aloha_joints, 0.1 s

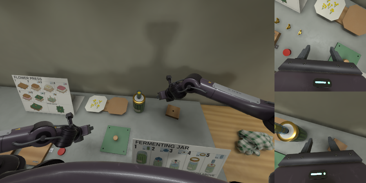R joints 72 45 -87 101 -54 -29 -68, 566 -121 1033, 47 18 -87, 37 -93 0, 54. L joints 48 96 -97 138 -24 -49 -55, 306 341 977, 41 16 -90, 38 -93 0, 70. Torso joints 888. Base. Head 6 50. Camera 131 9 1594, 63 6 -77, 10 -100 0
[0.833, 1.682, -1.698, 2.402, -0.419, -0.850, -0.954, 0.63, 1.250, 0.788, -1.511, 1.763, -0.943, -0.504, -1.187, 0.49, 0.888, 0.000, 0.000, 0.000, 0.099, 0.880]

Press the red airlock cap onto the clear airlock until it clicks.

[0.796, 1.767, -1.832, 2.370, -0.178, -0.821, -1.050, 0.63, 1.250, 0.787, -1.511, 1.762, -0.943, -0.504, -1.187, 0.49, 0.888, 0.000, 0.000, 0.000, 0.100, 0.877]
